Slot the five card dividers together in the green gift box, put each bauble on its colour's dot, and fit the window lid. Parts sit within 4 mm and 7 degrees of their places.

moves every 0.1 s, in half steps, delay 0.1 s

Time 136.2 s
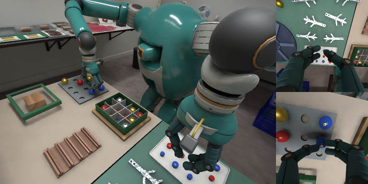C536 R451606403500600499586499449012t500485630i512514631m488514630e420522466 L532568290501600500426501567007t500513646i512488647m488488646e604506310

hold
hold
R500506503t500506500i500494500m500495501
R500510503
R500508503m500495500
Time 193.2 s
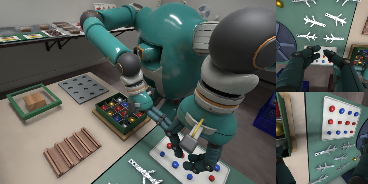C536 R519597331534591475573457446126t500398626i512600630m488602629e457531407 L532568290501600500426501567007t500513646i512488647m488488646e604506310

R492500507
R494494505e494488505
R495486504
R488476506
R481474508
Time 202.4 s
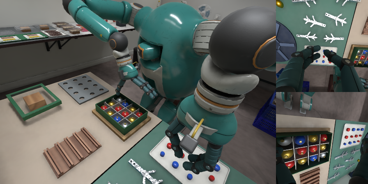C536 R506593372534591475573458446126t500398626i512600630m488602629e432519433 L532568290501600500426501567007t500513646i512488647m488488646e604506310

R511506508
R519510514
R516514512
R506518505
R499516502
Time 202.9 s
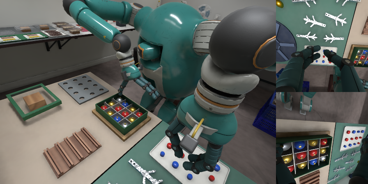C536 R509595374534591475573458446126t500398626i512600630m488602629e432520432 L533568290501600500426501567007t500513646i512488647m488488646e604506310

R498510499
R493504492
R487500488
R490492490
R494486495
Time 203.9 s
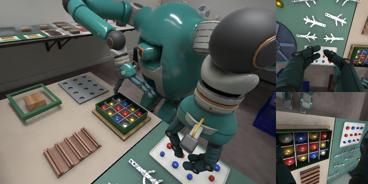C536 R504591370534590475573457446126t500398626i512600630m488602629e431518434 L532568290501600500426501567007t500513646i512488647m488488646e604506310

hold
R484502501499494502500t500503503i500499501m500497502
R466502502499486504500t500502502i500498502m500498502
R442502501500478507500t500503502i500499501m500498501
R422504501500468510500t500502501i500498501m500498501
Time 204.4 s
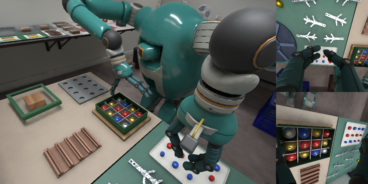C536 R499591370534591477577459451126t500400627i512599631m488600630e430519436 L532568290501600500426501567007t500513646i512488647m488488646e604506310

R403506502499462512500t500501500i500502499m500501499e482506534
R395504503498458513500i500500499m500501500e482502537
R392504504498458516500m500501500
R390504502498456516500i500499500
R390506502499456514500
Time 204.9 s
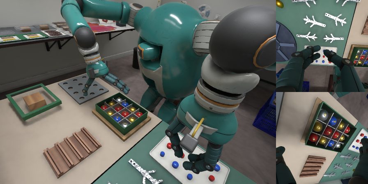C536 R473592371530595487593469483126t500401628i512598632m488600631e426520445 L532568290501600500426501567007t500513646i512488647m488488646e604506310

R390504502498456513500m500499500
R392504504498456513500t500500501e497502508
R392506504498456516500
R393504502498456516500
R393504502499456514500
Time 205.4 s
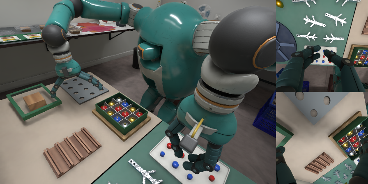C536 R443593372521598496596480522126t500401628i512598631m488598631e424523448 L532568290501600500426501567007t500513646i512488647m488488646e604506310

R392506504499458514500
R392506504498458516500e503502490
R394504505496456515500e504500485
R395502503496456515500
R400504502498460513500
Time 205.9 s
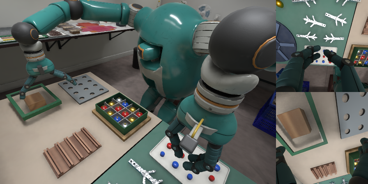C536 R414594373509600500581493558126t500401629i512598631m488598631e425525446 L532568290501600500426501567007t500513646i512488647m488488646e604506310

R413506502500464513500
R433502502500472510500
R456502502500482507500
R479502502499492504500
hold
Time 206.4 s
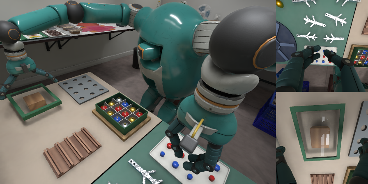C536 R395595374501600500564499577126t500401629i512598631m488598631e427528441 L532568290501600500426501567007t500513646i512488647m488488646e604506310

hold
hold
R500512497t500506505i500494503m500494503
R499526494497500500500
R499538494t500506505i500494503m500494503
R500542497t500502502i500499501m500499501
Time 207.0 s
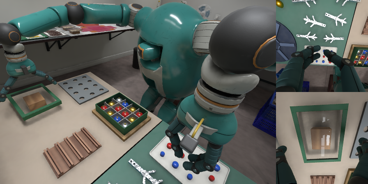C536 R395598373500600500564500577126t500405632i512594634m488594634e427529440 L532568290501600500426501567007t500513646i512488647m488488646e604506310

R500538497t500504503i500497502m500498502
R501532498t500502501i500499501m500499501
R500516500t500503502i500497502m500497502
Rt500501500i500499501
Rt500499500m500499501
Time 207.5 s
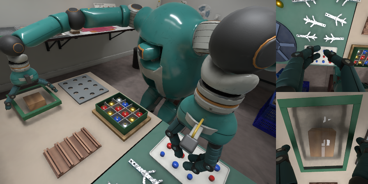C536 R395606373500600499564500577126t500409635i512591636m488591636e428535439 L532568290501600500426501567007t500513646i512488647m488488646e604506310

Rt500499500
Rt500502502i500496503m500496503
Rt500506504i500495504m500494504
Rt500507505i500495504m500494504
Rt500506504i500494504m500494504
Rt500505503i500494504m500495503
Rt500505503i500493504m500495503
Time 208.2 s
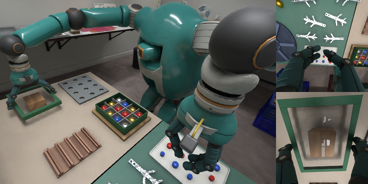C536 R395606373500600499564501577126t500415640i512585640m488584641e428535439 L532568290501600500426501567007t500513646i512488647m488488646e604506310

Rt500500499i500497502m500498501
R500502500t500502501
R500500500i500498500
R500488500t500503502
R500472500i500498501
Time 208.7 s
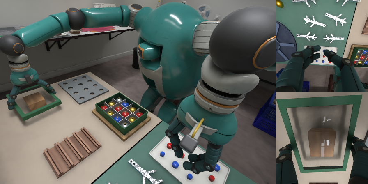C536 R395606373500600499564501577126t500416640i512582642m488582642e428535439 L532568290501600500426501567007t500513646i512488647m488488646e604506310

R500456500e496470505
R506452499m500498501e496464505
R528462496503500500500
R554480495
R579490495
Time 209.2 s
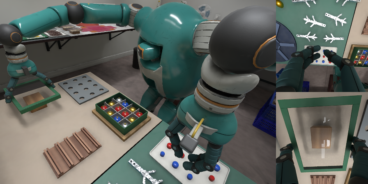C536 R397597373500600500564500577126t500417641i512582642m488582642e427528441 L532568290501600500426501567007t500513646i512488647m488488646e604506310

R598494494498502499500
R606498492
R609498492500502500500e501482498
R609498492500502500500e504482491
R607498491e508488483
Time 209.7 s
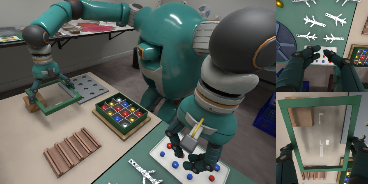C536 R423596371500600500565500576126t500417641i512582642m488582642e425523445 L532568290501600500426501567007t500513646i512488647m488488646e604506310

R606500492500502497500e510492480
R608498494
R609498492
R609500492501502498500
R606498492e525492456
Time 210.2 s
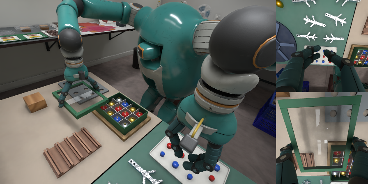C536 R452595369500600500566500575126t500417641i512582642m488582642e428521439 L532568290501600500426501567007t500513646i512488647m488488646e604506310

R608498494500502500500
R608498494
R606500492500502497500
R593498493
R576500495e536492459
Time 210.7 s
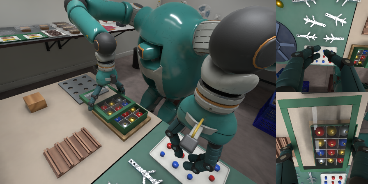C536 R480595367500600500567500574126t500417641i512582642m488582642e437520426 L532568290501600500426501567007t500513646i512488647m488488646e604506310

R551504496500500500500e527494470
R528508499e515504484
R510506500
hold
R500500500
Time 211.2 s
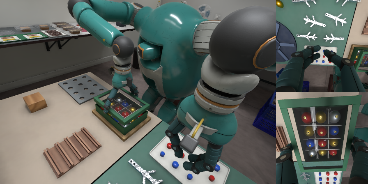C536 R493596367500600500568499574126t500417641i512582642m488582642e443520419 L532568290501600500426501567007t500513646i512488647m488488646e604506310

hold
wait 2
R500502497
R500504497500500503500
R501506498
R503506500
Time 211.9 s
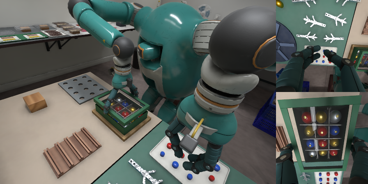C536 R493597366500600500568500574126t500417641i512582642m488582642e443520419 L532568290501600500426501567007t500513646i512488647m488488646e604506310

R502508501
R500506500
R500504500
hold
hold
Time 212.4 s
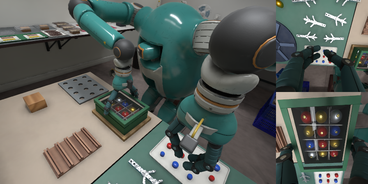C536 R493599366499600500568500574126t500417641i512582642m488582642e443521418 L532568290501600500426501567007t500513646i512488647m488488646e604506310

hold
R500502500
R500504500
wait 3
R500502500
R502504501
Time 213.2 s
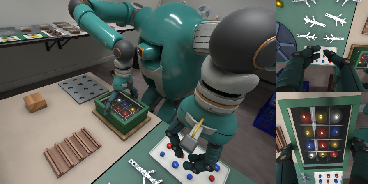C536 R493599366499600500568500574126t500417641i512582642m488582642e443522418 L532568290501600500426501567007t500513646i512488647m488488646e604506310

hold
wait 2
R498502499
R498504499
R500504500
hold
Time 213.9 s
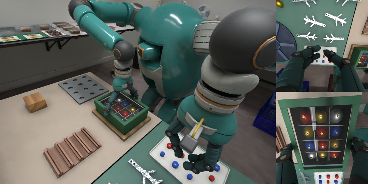C536 R493600366499600500568500574126t500417641i512582642m488582642e443522418 L532568290501600500426501567007t500513646i512488647m488488646e604506310

hold
R500492500
R500486500
hold
R500500500
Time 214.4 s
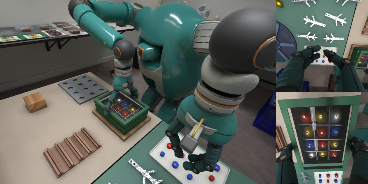C536 R493599366499600500568500574126t500417641i512582642m488582642e443521418 L532568290501600500426501567007t500513646i512488647m488488646e604506310

R500504500
hold
hold
hold
R500504500
R500508500
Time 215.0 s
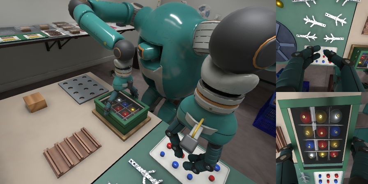C536 R493599366499600500568500574126t500417641i512582642m488582642e443522418 L532568290501600500426501567007t500513646i512488647m488488646e604506310

R500512500
R500512500
R500510500
R500510500
R500510500
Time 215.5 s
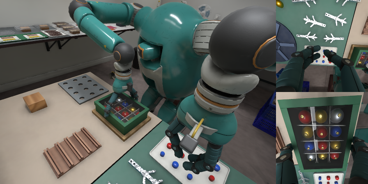C536 R493602366499600500568500574126t500417641i512582642m488582642e443523418 L532568290501600500426501567007t500513646i512488647m488488646e604506310

R500512500
R500510500
R500510500
hold
hold
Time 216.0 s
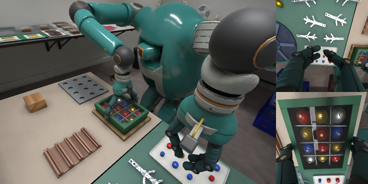C536 R493605366499600500568500574126t500417641i512582642m488582642e444525418 L532568290501600500426501567007t500513646i512488647m488488646e604506310

hold
Rt500502501i500499500m500499500
Rt500501500i500500501m500500501
Rt500498499i500502499m500502499
Rt500497498i500503498m500503498
Rt500495497i500504497m500504497
Rt500495496i500506495m500505496
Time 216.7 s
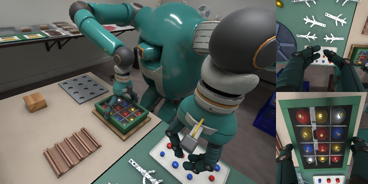C536 R493605366499600500568500574126t500415640i512584641m488584641e444525418 L532568290501600500426501567007t500513646i512488647m488488646e604506310

Rt500496497
Rm500503498
Ri500501499
hold
R500494500
R500482500
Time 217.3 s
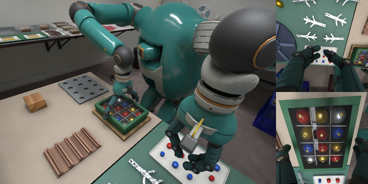C536 R493605366499600500568500574126t500410636i512589637m488589637e444525418 L532568290501600500426501567007t500513646i512488647m488488646e604506310

R499464502
R498446503
R491432508e492452514
R478428519
R468430526
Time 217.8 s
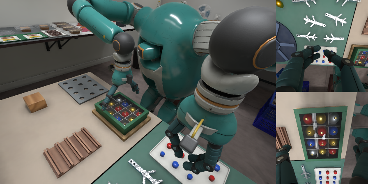C536 R492592368499600500568500574126t500410636i512589637m488589637e442518420 L532568290501600500426501567007t500513646i512488647m488488646e604506310

R463436532
R467448527
R477464520
R487480510
hold
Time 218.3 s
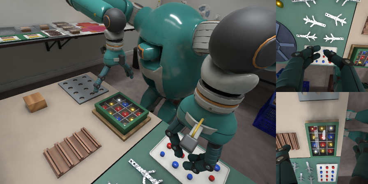C536 R484578375500600500568500574126t500410636i512589637m488589637e436510430 L532568290501600500426501567007t500513646i512488647m488488646e604506310

hold
R500500500
hold
hold
hold
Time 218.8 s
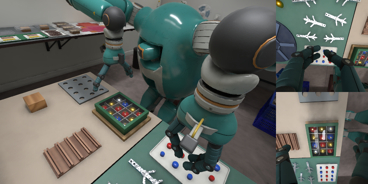C536 R484577375499600500568500574126t500410636i512589637m488589637e435509431 L532568290501600500426501567007t500513646i512488647m488488646e604506310

hold
hold
hold
hold
hold
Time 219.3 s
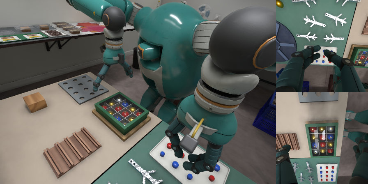C536 R484577375499600500568500574126t500410636i512589637m488589637e435509431 L532568290501600500426501567007t500513646i512488647m488488646e604506310

done
